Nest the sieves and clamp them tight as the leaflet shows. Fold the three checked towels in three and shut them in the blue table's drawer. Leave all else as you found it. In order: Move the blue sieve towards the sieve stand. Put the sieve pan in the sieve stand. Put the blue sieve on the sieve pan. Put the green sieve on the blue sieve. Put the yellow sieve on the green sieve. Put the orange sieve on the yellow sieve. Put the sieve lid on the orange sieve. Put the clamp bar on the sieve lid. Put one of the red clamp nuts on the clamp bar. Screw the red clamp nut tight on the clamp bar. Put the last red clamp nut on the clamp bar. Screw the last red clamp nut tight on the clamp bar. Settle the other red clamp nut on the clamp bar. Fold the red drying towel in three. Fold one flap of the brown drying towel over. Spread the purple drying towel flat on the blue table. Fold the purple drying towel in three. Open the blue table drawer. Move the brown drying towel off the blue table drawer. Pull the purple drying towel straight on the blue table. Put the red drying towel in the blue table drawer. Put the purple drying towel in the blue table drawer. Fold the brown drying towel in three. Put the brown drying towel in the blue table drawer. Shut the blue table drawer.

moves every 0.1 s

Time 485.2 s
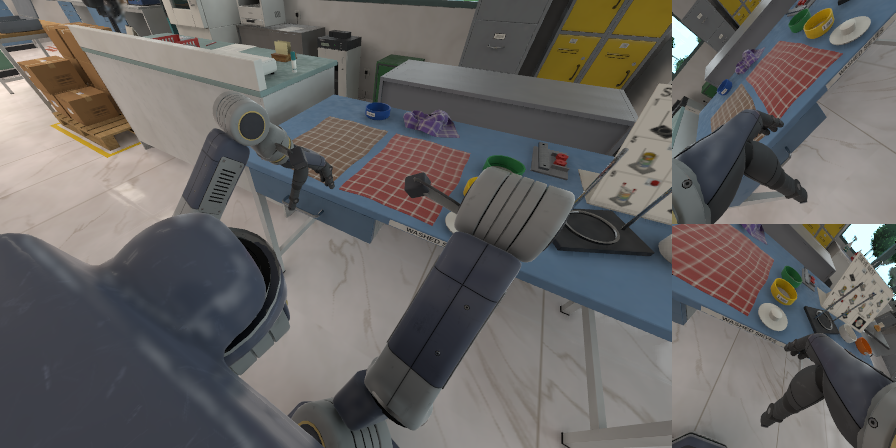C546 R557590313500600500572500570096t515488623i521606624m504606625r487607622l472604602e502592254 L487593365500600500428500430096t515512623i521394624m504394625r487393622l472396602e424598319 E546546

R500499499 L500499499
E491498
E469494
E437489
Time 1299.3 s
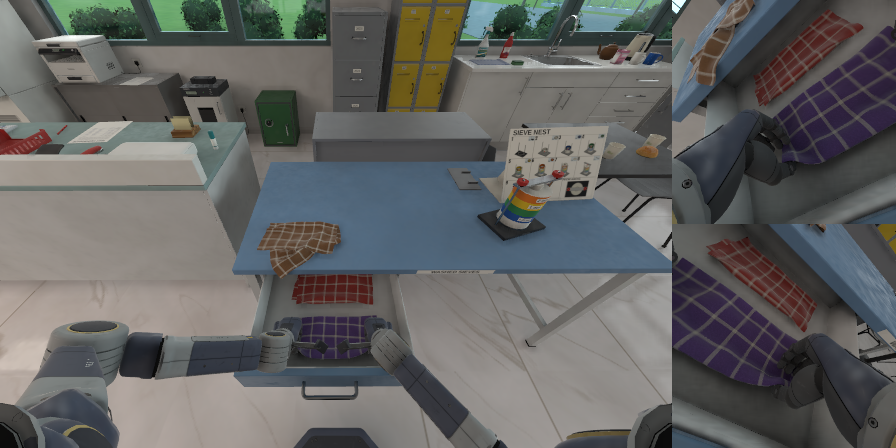C544 R527695321500600490500510600025t515527624i521567625m504567625r488567622l472569609e576634238 L471695321500600490500490400027t514474624i521432625m504432625r487432622l472430609e403605284 E500544

R500498495497500500500t500496500i500504500m500505500r500505500l500505500 L500498495498500500500t501504500i500497500m500497500r500497500l500496500
R500498495497500500500t500497500i500503500 L500498495497500500500t501504500i500496500m500497500r500496500l500496500
R500498495498500500500t500496500i500504500m500504500r500504500l501504500 L500498496497500500500t500504500i500496500m500496500r500496500l500497500
R501498496498500500500t500496500i500504500m500503500r500503500l501503500 L500498495497500500500t500504500i500496500m500496500r500496500l500497500
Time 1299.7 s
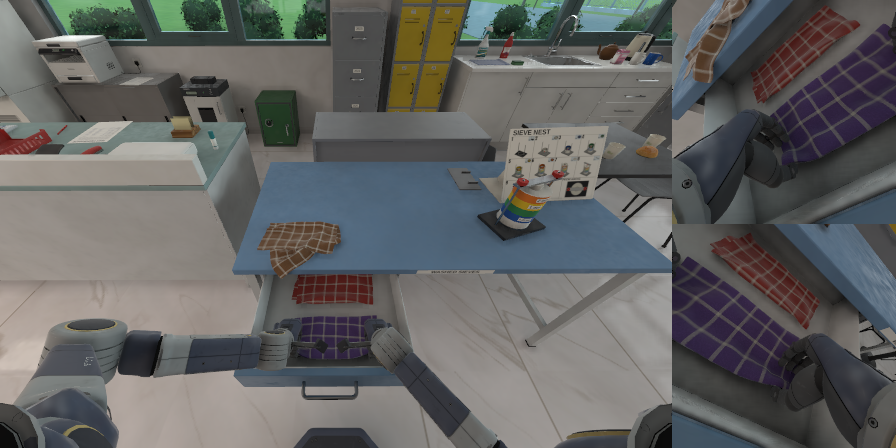C544 R527694320500599487500513599033t515523624i521571625m504571625r488572622l472574610e575634238 L471694320500599487500487401035t515478624i521428625m504428625r487428622l472425609e402604285 E500544

R501499496497500500500t500495500i500504500m500504500r500504500l500504500 L500498495t500504500i500497500m500496500r500496500l500496500
R500498495497500500500i500503500m500503500r500503500l500504500 L500498495498500500500t500504500i500496500m500497500r500496500l500496500
R500498495498500500500t500496500i500503500m500504500r500503500l500504500 L500499496497500500500m500497500l500497500
R500499496498500500500i500503500r500503500 L500499497t500503500i500497500r500498500l500498500
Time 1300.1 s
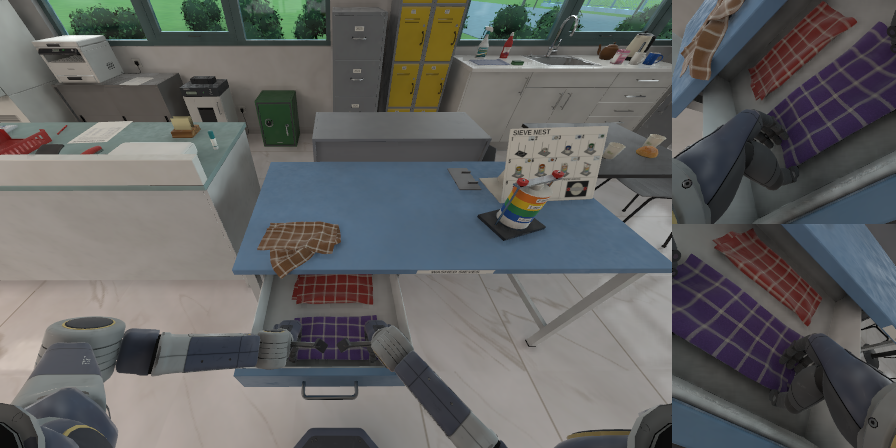C544 R527694318500598483500517598044t515517624i521576625m504576625r487577622l473579610e575634237 L471694318500598482500482402045t515483624i521423625m504423625r487422622l472420609e402603285 E500544

R500499497 L500499497499500500500
L500499498499500500500t500501500m500499500
hold
hold
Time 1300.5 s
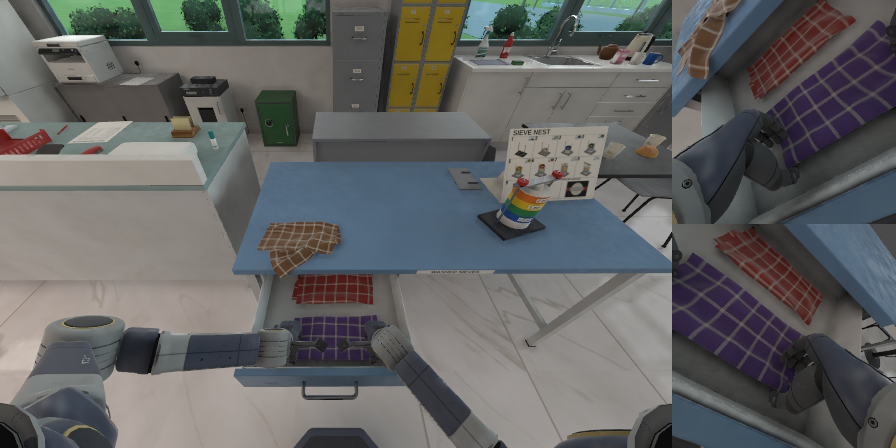C544 R527694317500598481500519598047t515516624i521578625m504578625r487579622l473580610e575634237 L471694317500598481500481402048t515485624i521421625m504422625r487421622l473420609e402603285 E500544

hold
R500499500 L500498500
R500498502 L500497502
R500496507 L500496506
R500495511 L501495510e503494508
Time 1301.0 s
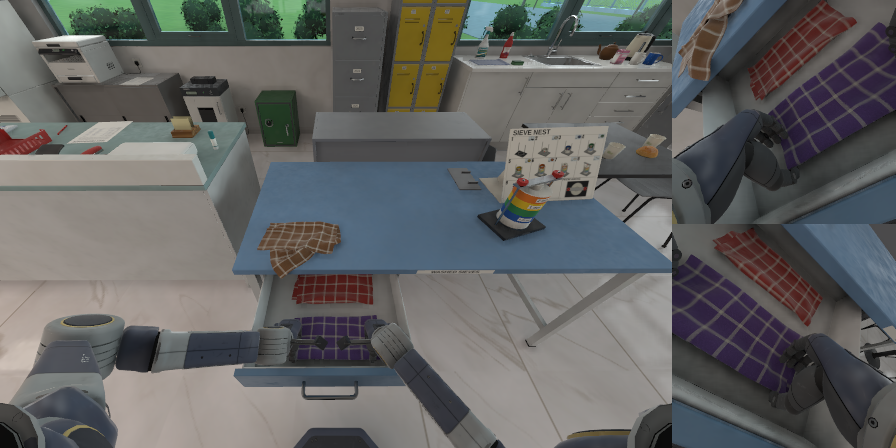C544 R527693319500598481500519598047t515516624i521578625m504578625r487579622l473580610e572635238 L471693318500598481500481402048t515485624i521421625m504422625r487421622l473420609e402602286 E500544

R500495514 L500496515e504493510
R500497516 L500497517
R501499517 L500499517
R501501515 L500501516
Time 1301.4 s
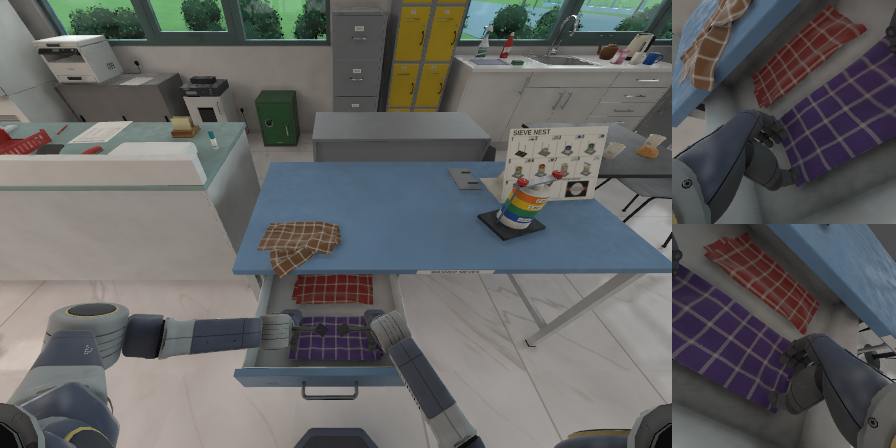C544 R527692326500598481500519598047t515516624i521578625m504578625r487579622l473580610e560637238 L471692326500598481500481402048t515485624i521421625m504422625r487421622l473420609e404600289 E500544

R500505511 L501504512
R500507508 L501507507
R500508504 L500508503
R501508501 L500508501
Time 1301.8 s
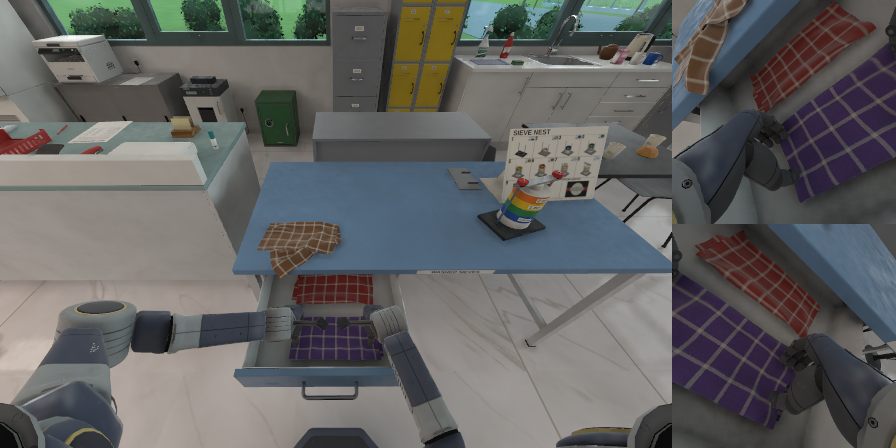C544 R527694330500598481500519598047t515516624i521578625m504578625r487579622l473580610e551637239 L471694329500598481500481402048t515485624i521421625m504422625r487421622l473420609e406601290 E500544

R501508499 L501508499
R500506498500500500500 L501507498
R500504496 L500504496
R500502494 L500502494
